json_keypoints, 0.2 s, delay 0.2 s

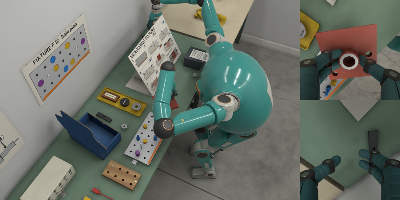R 450 -517 79, 1 0 -100, 90 43 1, 33, tips 0 -26 145, 12 24 146, -12 24 146. L 353 112 114, 1 0 -100, -98 -19 -1, 29, tips 0 23 145, 12 -22 147, -12 -23 146. Base. Camera 357 1015 1272, 5 -61 -79, -100 -8 -1
{"right": {"points": [448.8, -516.8, 198.6, 426.4, -528.0, 78.3, 474.3, -505.1, 79.0], "thumb": [0.0, -25.8, 145.2], "index": [11.5, 24.3, 146.3], "middle": [-11.5, 24.3, 146.3]}, "left": {"points": [351.8, 112.2, 234.5, 328.7, 107.2, 114.4, 376.4, 116.6, 114.6], "thumb": [0.0, 23.1, 145.4], "index": [11.5, -22.3, 146.6], "middle": [-11.5, -22.7, 146.4]}, "base": [0.0, 0.0, 0.000]}

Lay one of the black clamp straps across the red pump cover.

{"right": {"points": [493.0, -494.1, 180.8, 468.5, -507.5, 61.0, 516.2, -481.0, 60.7], "thumb": [0.0, -26.4, 145.3], "index": [11.5, 25.1, 146.5], "middle": [-11.5, 25.1, 146.5]}, "left": {"points": [379.0, 174.8, 241.8, 362.6, 177.0, 121.8, 396.5, 173.3, 121.9], "thumb": [0.0, 6.8, 139.8], "index": [11.5, -9.3, 142.5], "middle": [-11.5, -9.8, 142.4]}, "base": [-0.1, 0.2, 0.000]}
